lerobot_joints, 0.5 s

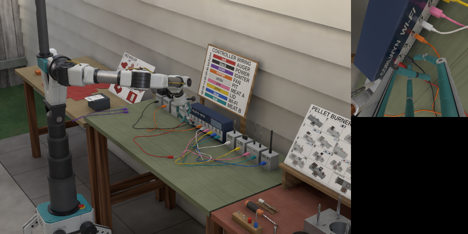R joints 92 47 -110 74 -95 50 26, 718 -283 51, 40 3 -91, -91 -8 -41, 49, tips 0 53 154, 17 11 200, -17 10 200. Torso joints 415. Base. Camera -788 -2753 1330, 45 80 -40, 87 -50 0
{"j1.pos": 92.1, "j2.pos": 46.8, "j3.pos": -110.3, "j4.pos": 73.5, "j5.pos": -94.6, "j6.pos": 49.8, "j7.pos": 26.3, "grip.pos": 28, "thumb_x.pos": 0.0, "thumb_y.pos": 53.2, "thumb_z.pos": 154.5, "index_x.pos": 16.6, "index_y.pos": 10.5, "index_z.pos": 199.7, "middle_x.pos": -16.8, "middle_y.pos": 10.2, "middle_z.pos": 199.6, "t1.pos": 414.6, "forward.pos": 0.0, "left.pos": 0.0, "turn_left.pos": 0.0}

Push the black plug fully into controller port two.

{"j1.pos": 92.4, "j2.pos": 48.2, "j3.pos": -110.9, "j4.pos": 76.7, "j5.pos": -97.3, "j6.pos": 48.8, "j7.pos": 29.7, "grip.pos": 28, "thumb_x.pos": 0.0, "thumb_y.pos": 53.1, "thumb_z.pos": 154.5, "index_x.pos": 16.7, "index_y.pos": 10.5, "index_z.pos": 199.7, "middle_x.pos": -16.9, "middle_y.pos": 10.5, "middle_z.pos": 199.7, "t1.pos": 414.6, "forward.pos": -0.1, "left.pos": 0.1, "turn_left.pos": 0.0}
